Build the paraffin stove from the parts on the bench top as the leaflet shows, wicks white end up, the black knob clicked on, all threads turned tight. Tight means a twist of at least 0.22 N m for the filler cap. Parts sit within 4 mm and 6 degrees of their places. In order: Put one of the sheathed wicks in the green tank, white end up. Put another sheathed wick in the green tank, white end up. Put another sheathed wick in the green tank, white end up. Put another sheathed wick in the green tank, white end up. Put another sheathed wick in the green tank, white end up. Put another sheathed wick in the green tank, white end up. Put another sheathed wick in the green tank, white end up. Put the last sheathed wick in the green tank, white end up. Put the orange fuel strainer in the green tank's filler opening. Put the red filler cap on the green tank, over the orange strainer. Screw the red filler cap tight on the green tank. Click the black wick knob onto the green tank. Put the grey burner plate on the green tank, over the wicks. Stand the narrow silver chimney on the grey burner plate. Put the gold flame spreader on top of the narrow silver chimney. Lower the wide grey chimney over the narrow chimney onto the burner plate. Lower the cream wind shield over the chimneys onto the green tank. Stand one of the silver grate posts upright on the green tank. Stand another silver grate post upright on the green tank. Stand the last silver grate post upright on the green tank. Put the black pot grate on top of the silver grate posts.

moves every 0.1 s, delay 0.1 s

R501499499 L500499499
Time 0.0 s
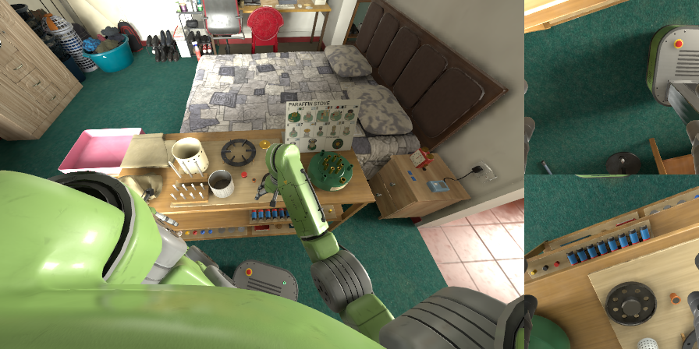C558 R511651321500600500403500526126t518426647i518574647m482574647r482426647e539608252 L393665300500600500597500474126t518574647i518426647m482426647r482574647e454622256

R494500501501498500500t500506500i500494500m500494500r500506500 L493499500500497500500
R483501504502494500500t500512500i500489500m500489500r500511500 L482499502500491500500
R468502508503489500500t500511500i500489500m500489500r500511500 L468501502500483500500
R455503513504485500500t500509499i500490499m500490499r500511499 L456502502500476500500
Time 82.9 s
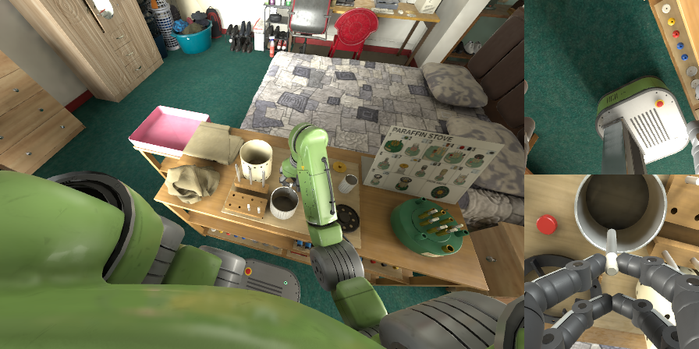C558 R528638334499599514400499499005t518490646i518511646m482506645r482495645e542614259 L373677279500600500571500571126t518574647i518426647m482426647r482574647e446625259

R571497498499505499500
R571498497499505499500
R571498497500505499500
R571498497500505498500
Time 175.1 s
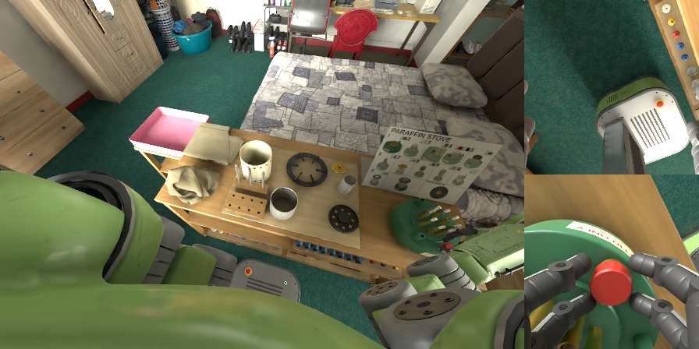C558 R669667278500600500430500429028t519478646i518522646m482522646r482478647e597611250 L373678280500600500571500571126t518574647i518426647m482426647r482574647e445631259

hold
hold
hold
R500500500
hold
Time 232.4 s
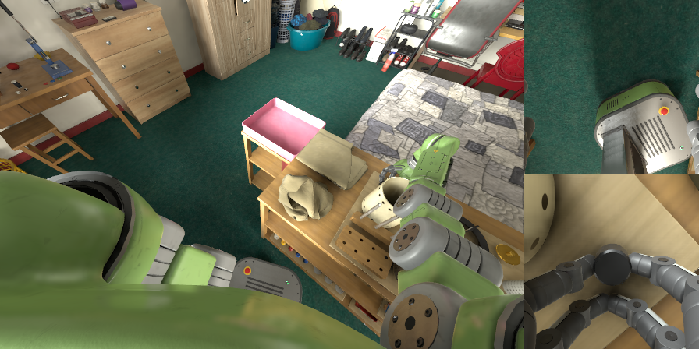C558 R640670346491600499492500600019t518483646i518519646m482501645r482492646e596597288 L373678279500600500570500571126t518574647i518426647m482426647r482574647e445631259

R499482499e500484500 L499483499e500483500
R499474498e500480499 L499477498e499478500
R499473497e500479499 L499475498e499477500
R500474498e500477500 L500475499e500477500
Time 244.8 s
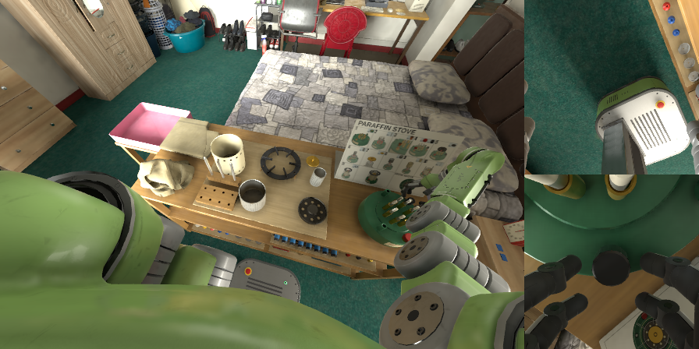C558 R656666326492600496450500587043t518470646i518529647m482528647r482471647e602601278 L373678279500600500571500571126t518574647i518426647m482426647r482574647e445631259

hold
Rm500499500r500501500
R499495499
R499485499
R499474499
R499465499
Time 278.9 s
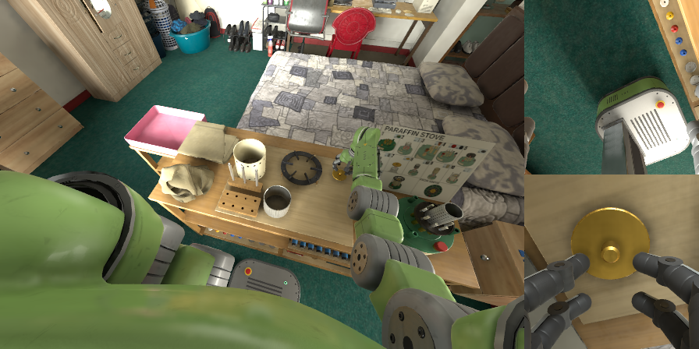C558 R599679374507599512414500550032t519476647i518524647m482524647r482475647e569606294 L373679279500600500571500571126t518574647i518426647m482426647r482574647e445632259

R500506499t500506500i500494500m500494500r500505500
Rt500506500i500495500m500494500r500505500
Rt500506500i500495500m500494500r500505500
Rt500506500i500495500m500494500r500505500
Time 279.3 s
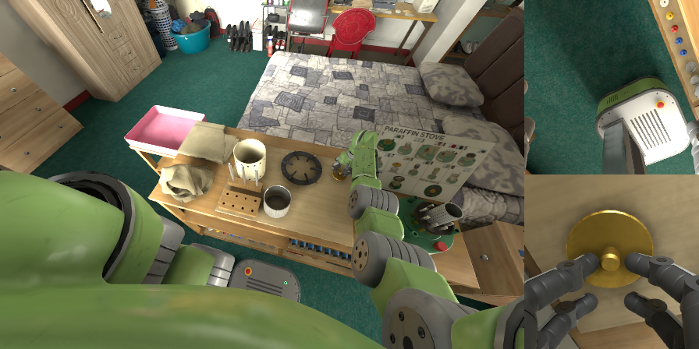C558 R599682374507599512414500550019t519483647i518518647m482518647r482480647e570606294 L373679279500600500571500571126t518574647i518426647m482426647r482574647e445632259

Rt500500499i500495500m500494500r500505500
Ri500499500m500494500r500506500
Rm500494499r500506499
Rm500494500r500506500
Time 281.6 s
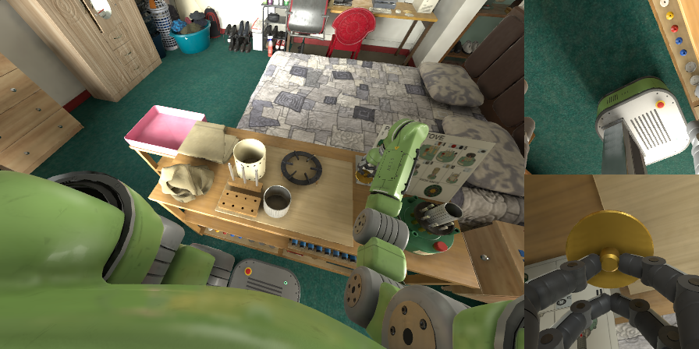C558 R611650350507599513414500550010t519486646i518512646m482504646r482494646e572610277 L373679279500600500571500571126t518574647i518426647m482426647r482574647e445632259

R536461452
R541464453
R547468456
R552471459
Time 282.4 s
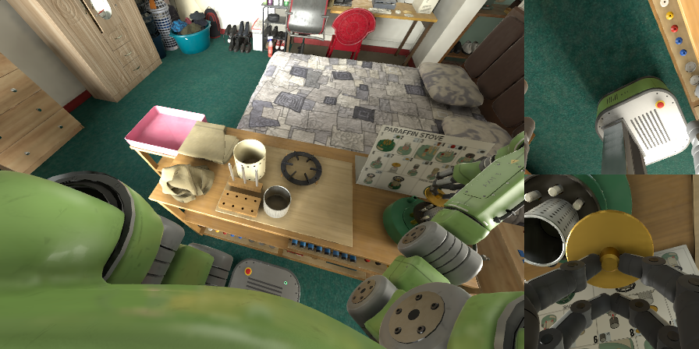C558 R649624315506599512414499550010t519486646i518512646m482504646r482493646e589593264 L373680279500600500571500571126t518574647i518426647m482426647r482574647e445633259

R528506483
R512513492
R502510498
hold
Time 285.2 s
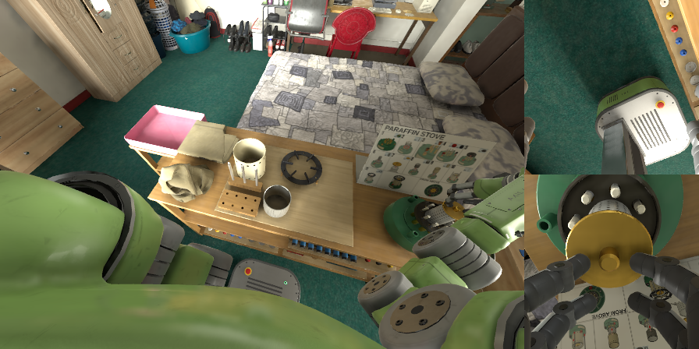C558 R662632307507599512414500550030t519476647i518522647m482521647r482479646e596596261 L373678279500600500571500571126t518574647i518426647m482426647r482574647e445633259

hold
R498493499t500494500i500506500m500507500r500493500
R498481499t500488500i500512500m500512500r500488500
R490474502500498500500t500484500i500516500m500517500r500483500
R475473507499497500500t500483500i500518500m500518500r500482500
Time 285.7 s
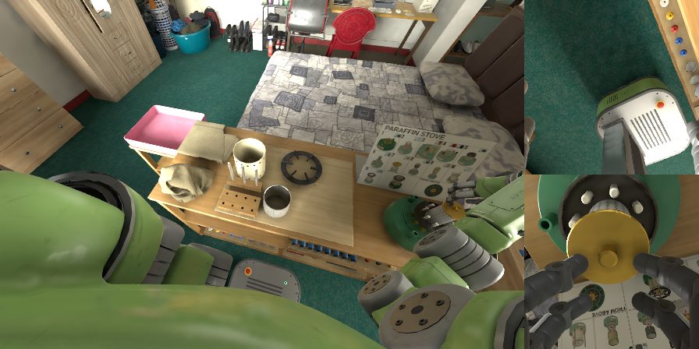C558 R661630307507599512414500550034t519475646i518525646m482525647r482475646e596594262 L373678279500600500571500571126t518574647i518426647m482426647r482574647e445633259

R458483512499496500500t500482500i500519500m500519500r500481500e474489501 Le500501500
R444499516498494501500t500482500i500519500m500519500r500481500e464497498 Le500502500
R437512518498493501500t500482500i500519500m500519500r500481500e461508497
R436516519498493501500t500484500i500518500m500518499r500482500
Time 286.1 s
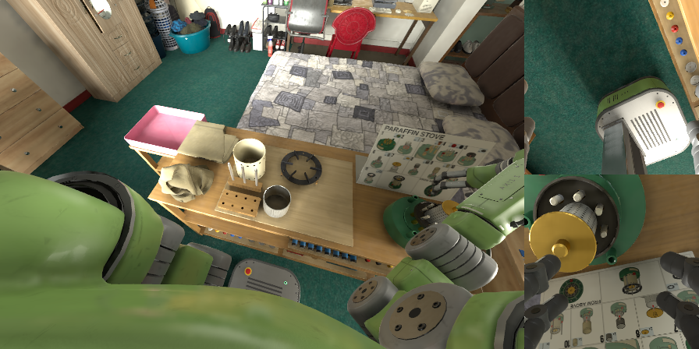C558 R645623312507599511411501545083t519450647i518549647m482549647r482451647e586591261 L373679279500600500571500571126t518574647i518426647m482426647r482574647e445634259

R436517518498493501500t500483500i500518500m500518500r500482500
R436517516498493502500i500513499m500513499r500487499
R435517514498494502500t500493500i500507500
R434517512498494502500t500497500i500502500r500498500
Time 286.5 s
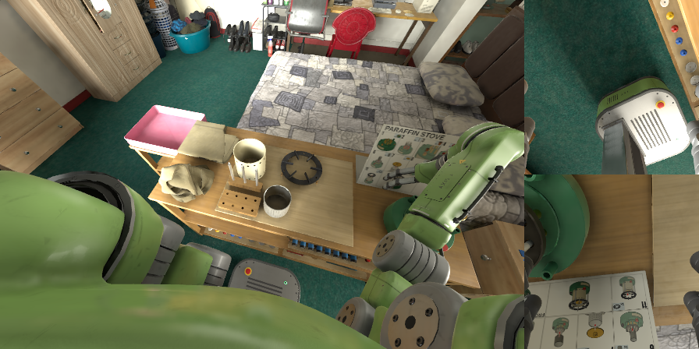C558 R619629320505599509407502536126t519429647i518572647m482572647r482428647e571598259 L373679279500600500571500571126t518574647i518426647m482426647r482574647e445634259

R433516509498494502500t500499500m500501500
R433516507499495501500
R434516506499495501500
R434517505498494502500
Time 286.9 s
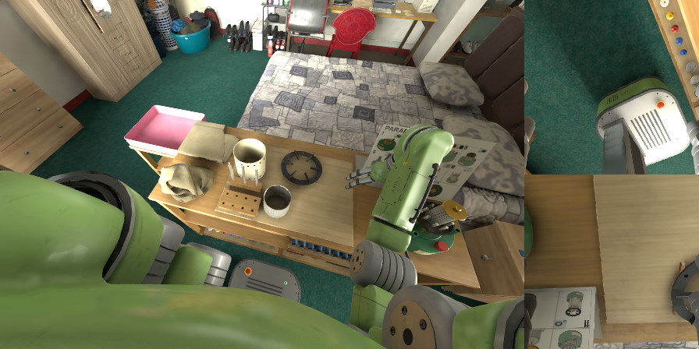C558 R594635324504600507404502529126t519426647i518574647m482574646r482426647e559604255 L373679279500600500571500571126t518574647i518426647m482426647r482574647e445634259

R434517504498492502500
R433516503498492502500
R433516501498492502500
R433516500498492502500
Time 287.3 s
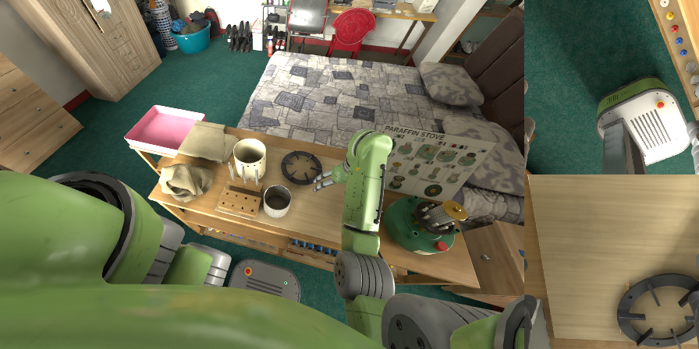C558 R566642327503600505402502519126t519426647i518574647m482574647r482426647e551609253 L373679280500600500571500571126t518574647i518426647m482426647r482574647e445634259

R433516500498493501500e485506502
R433515500499493501500e485500503 Le500500500
R437514499499493502500e485502505
R444513499499494502500e486504508
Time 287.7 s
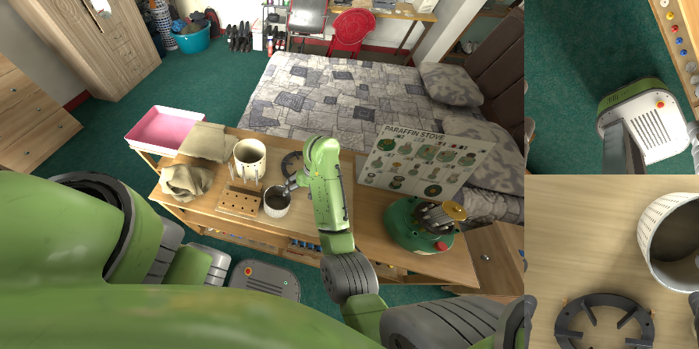C558 R534650327502600502400502507126t519426647i518574647m482574647r482426647e544611254 L373679279500600500571500571126t518574647i518426647m482426647r482574647e445634259

R455510499499496502500
R469506499500497502500e494504504 Le501495500
R482504498e495504503
R493502498500499501500
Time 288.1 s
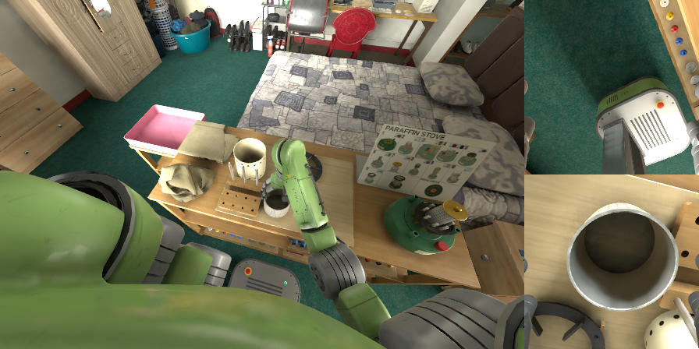C558 R515654327501600500400501501126t519426647i518574647m482574647r482426647e539612257 L373679279500600500571500571126t518574647i518426647m482426647r482574647e445634259

hold
hold
hold
hold
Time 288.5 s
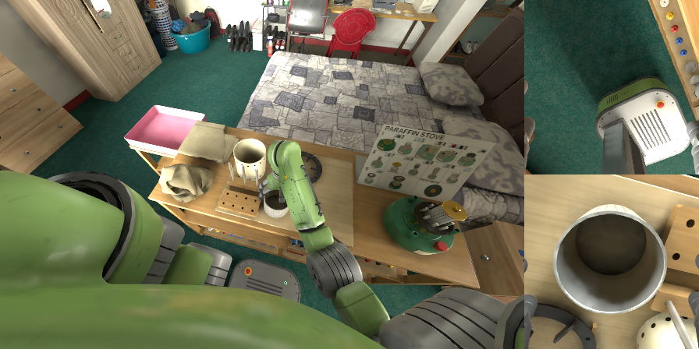C558 R513655327500600500400500500126t519426647i518574647m482574647r482426647e538613257 L373679279500600500571500571126t518574647i518426647m482426647r482574647e445634259

hold
R502499499
hold
R502500499
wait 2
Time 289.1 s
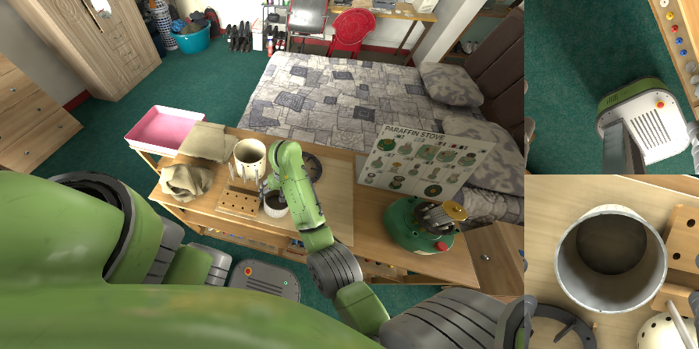C558 R513655327500600500400500500126t519426647i518574647m482574647r482426647e539613257 L373679279500600500571500571126t518574647i518426647m482426647r482574647e445634259

R500508501
R501516502
R501517502
R501515501
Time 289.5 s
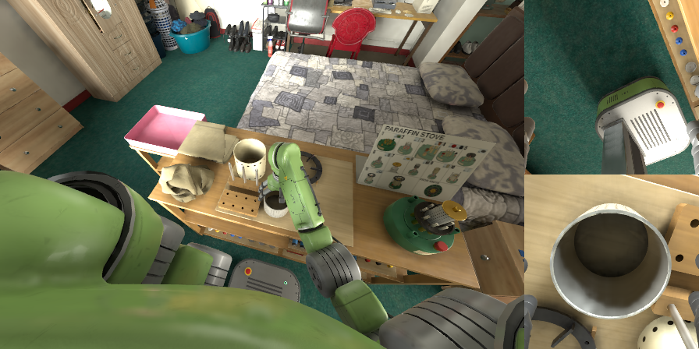C558 R513659328500600500400500500126t519426647i518574647m482574647r482426647e539615258 L373679280500600500571500571126t518574647i518426647m482426647r482574647e445634259

R501514499
R501513498
R501512499
R501510499
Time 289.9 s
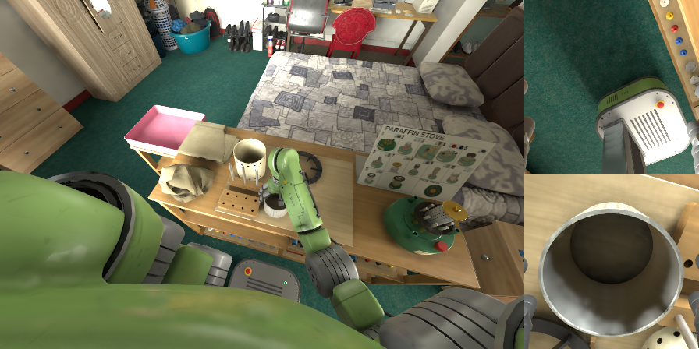C558 R513665328500600500400500500126t519426647i518574647m482574647r482426647e539618257 L373679279500600500571500571126t518574647i518426647m482426647r482574647e445634259

R501506499
hold
hold
hold
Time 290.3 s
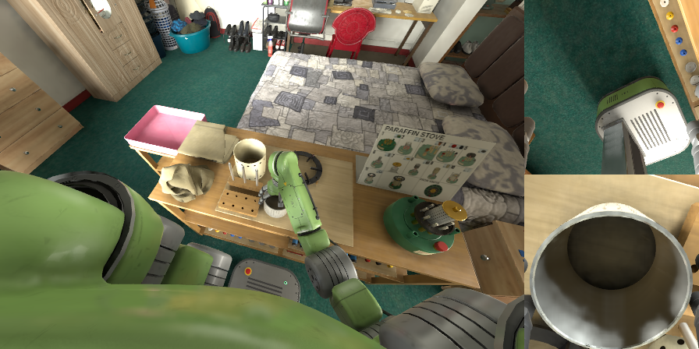C558 R513668328500600500400500500126t519426647i518574647m482574647r482426647e539619257 L373679279500600500571500571126t518574647i518426647m482426647r482574647e445634259

Rt500506500i500494500m500494500r500506500
Rt500511500i500489500m500489500r500511500
Rt500511500i500489500m500488500r500511500
Rt500509499i500490499m500490499r500510499
Rt500506500i500496500m500496500r500504500
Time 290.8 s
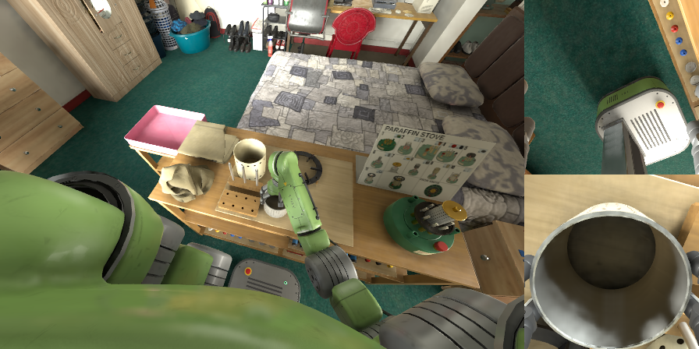C558 R513668328500600500400500500110t519437647i518563647m482563647r482437647e539619257 L373679279500600500571500571126t518574647i518426647m482426647r482574647e445634259

Rt500499501i500494501m500494501r500506501
Rt500508503i500479503m500478503r500520503
Rt500519503i500464501m500464501r500535501
Rt500524503i500462500m500462500r500540500
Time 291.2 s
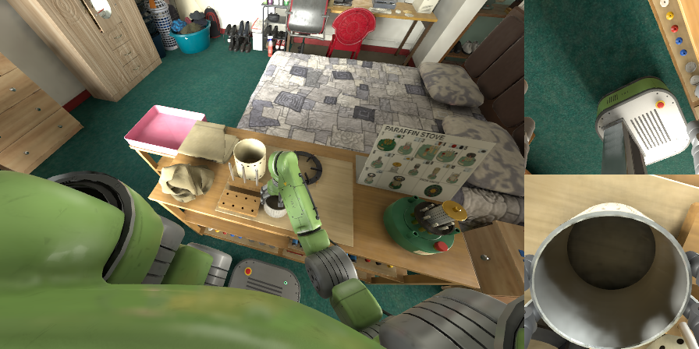C558 R513668328500600500400500500107t519437647i518560647m482560647r482438647e539619257 L373679279500600500571500571126t518574647i518426647m482426647r482574647e445634259

Ri500464500
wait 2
R511494501
R523488505
R536481508
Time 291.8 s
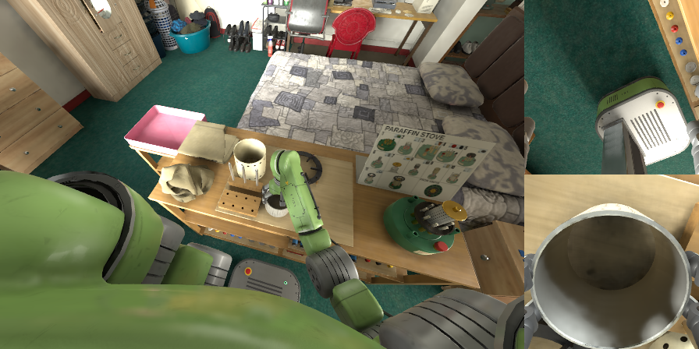C558 R516666329500600500400500500106t519438648i518560647m482560647r482439647e539619257 L373679279500600500571500571126t518574647i518426647m482426647r482574647e446634259

R546476510
R554472512
R558471512
R559470511
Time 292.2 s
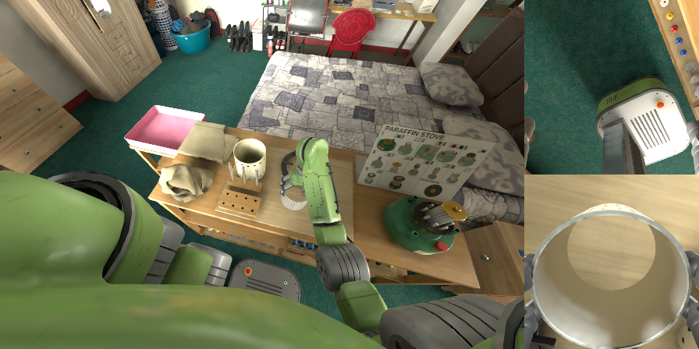C558 R536656334500600500400500500106t519438648i518560647m482560647r482439647e544614259 L373679279500600500571500571126t518574647i518426647m482426647r482574647e445634259

R560469510
R560469509
R561469507
R561470506
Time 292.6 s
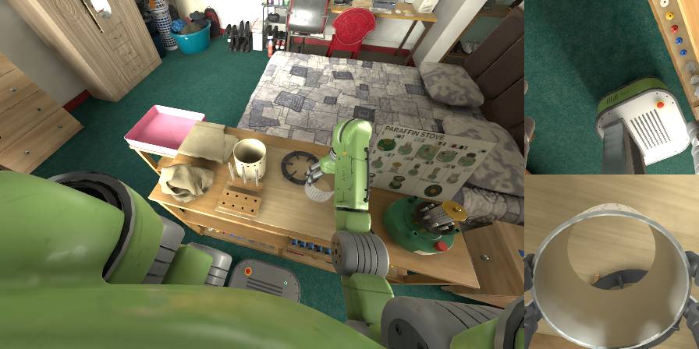C558 R562644338499600500400499500106t519438648i518560647m482560647r482439647e551605264 L373679279500600500571500571126t518574647i518426647m482426647r482574647e445634259

R561470504
R561470502
R561470499e525470512 Le500501500
R560470496t499522502i500463500
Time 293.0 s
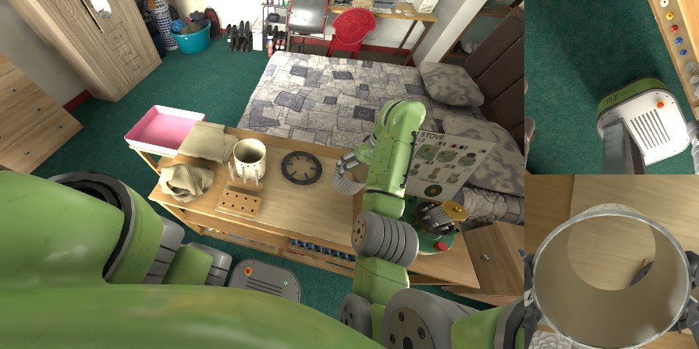C558 R587631340499600500400499500106t519438648i518560647m482560647r482439647e561594270 L373679279500600500571500571126t518574647i518426647m482426647r482574647e445634259

R560470493
R560472488
R560473484
R557475477
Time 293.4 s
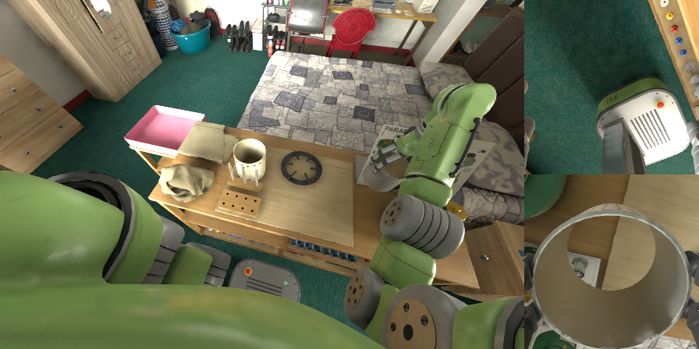C558 R613620336499600500400499500106t519438648i518560647m482560647r482439647e573582274 L373679279500600500571500571126t518574647i518426647m482426647r482574647e445634259

R555476470e528487494
R552479463
R550480459
R548481457
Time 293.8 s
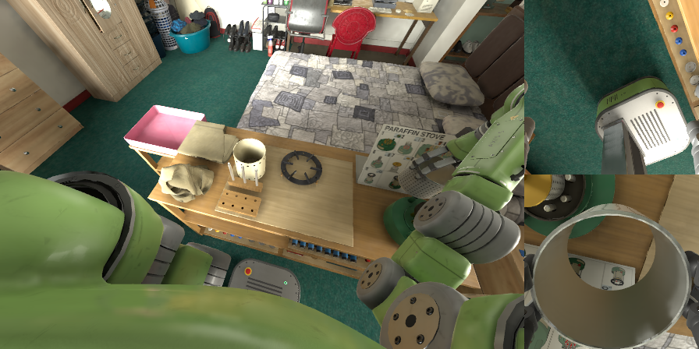C558 R636610323499600500400499500106t519438648i518560647m482560647r482439647e585574272 L373679279500600500571500571126t518574647i518426647m482426647r482574647e445634259

R547483458e525490487
R542490462e525497489
R535498469
R520507481
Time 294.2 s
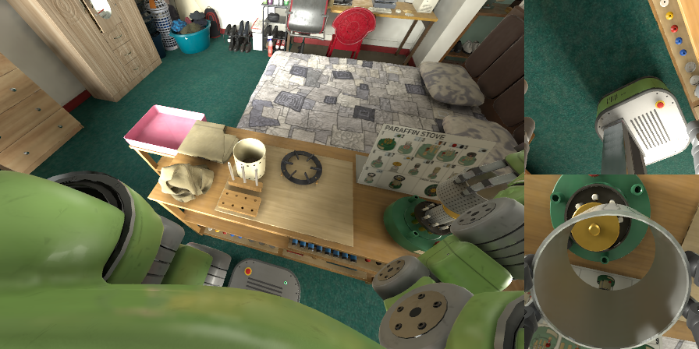C558 R656604307499600500400499500106t519438648i518560647m482560647r482439647e595569266 L373678279500600500570500571126t518574647i518426647m482426647r482574647e444634259

R508513491
R500510497
hold
hold
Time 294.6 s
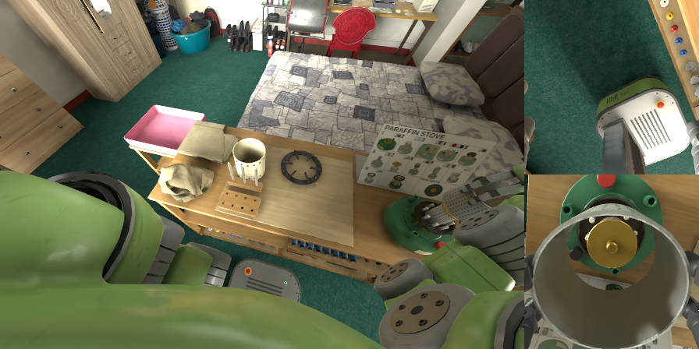C558 R659609303500600500400500500106t519438648i518560647m482560647r482439647e598572264 L373678279500600500571500571126t518574647i518426647m482426647r482574647e444634259

hold
hold
hold
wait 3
R498506499
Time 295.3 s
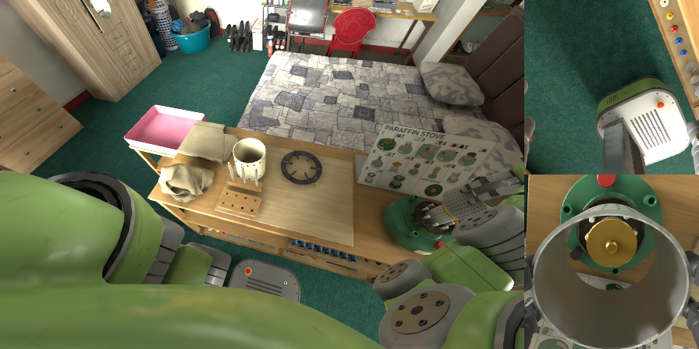C558 R659609303500600500400500500106t519438648i518560647m482560647r482439647e598572264 L373678279500600500571500571126t518574647i518426647m482426647r482574647e444634259

R499514498t499521501i501463499m501462499r501540499
R499522498 Le501496500
R500525498e497519498
R499530499e496521498
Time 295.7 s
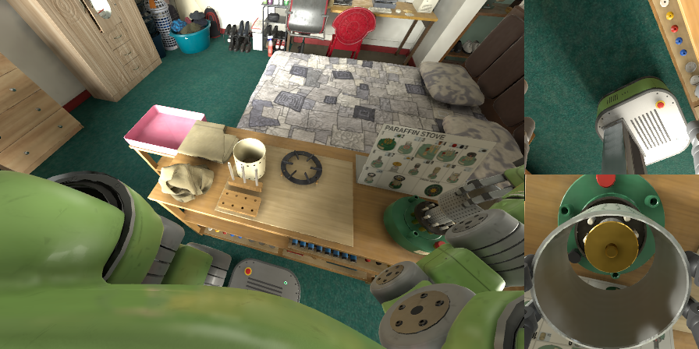C558 R659614303500600500400500500106t519438648i518560647m482560647r482439647e598577264 L373679279500600500571500571126t518574647i518426647m482426647r482574647e445634259

R499532499
R499531499
R499528499
R499521499
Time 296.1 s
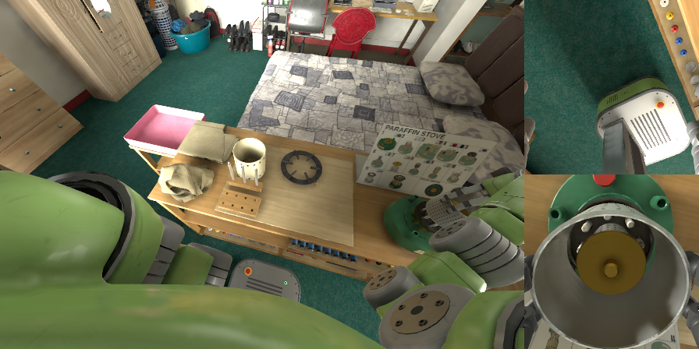C558 R659627303500600500400500500106t518438648i518560647m482560647r482439647e597586263 L373678279500600500571500571126t518574647i518426647m482426647r482574647e445633259

R499515499
R499511499
R499510499
R499505499
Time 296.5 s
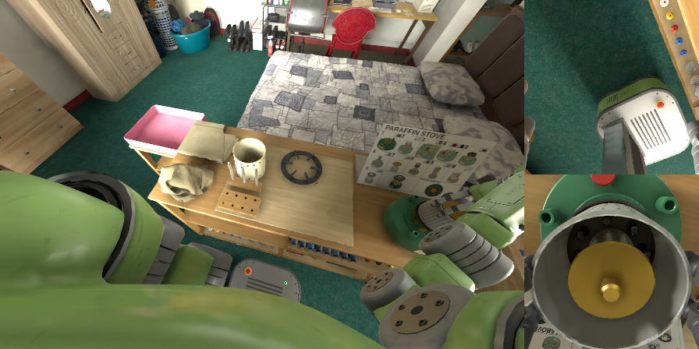C558 R659635303500600500400500500106t518438648i518560647m482560647r482439647e596592263 L373678279500600500571500571126t518574647i518426647m482426647r482574647e444633259

hold
R499500499
hold
Rt500516502i500472501m500471501r500531501
Rt500505501i500491501m500490501r500510502
Rt500499500i500501500m500501500r500499500
Rt500499500i500501500m500501500r500499500
Rt500499500i500502500m500502500r500499500
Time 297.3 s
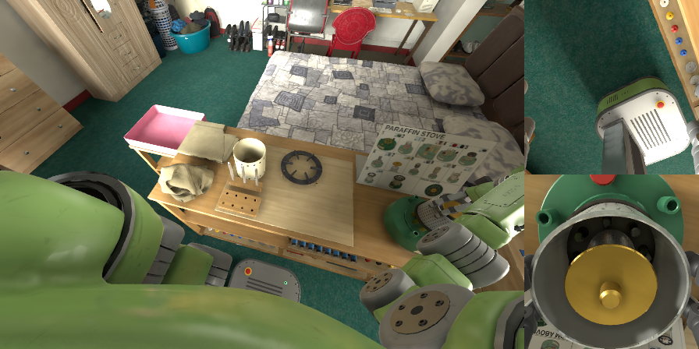C558 R659637303500600500400500500108t519437647i518561647m482560647r482438647e596593263 L373678279500600500571500571126t518574647i518426647m482426647r482574647e445633259

Rt500498500i500502500m500502500r500498500
Rt500495500i500506500m500506500r500495500
Rt500494500i500507500m500507500r500493500
Rm500506500r500496500
hold
Ri500501500
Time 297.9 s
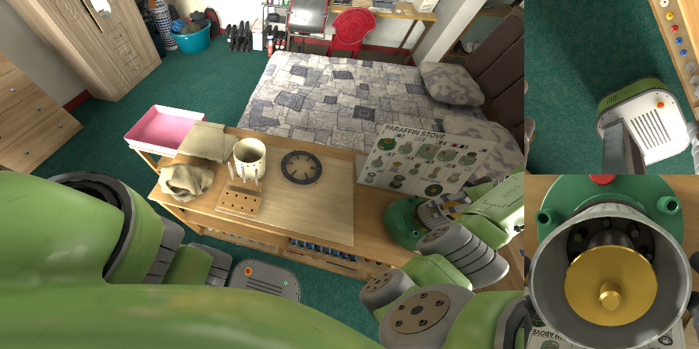C558 R659637303500600500400500500124t519429647i518569647m482570647r482429646e596593263 L373678279500600500571500571126t518574647i518426647m482426647r482574647e445633259

hold
R499498499
R499488499
R499478499
R500475499
R500479499
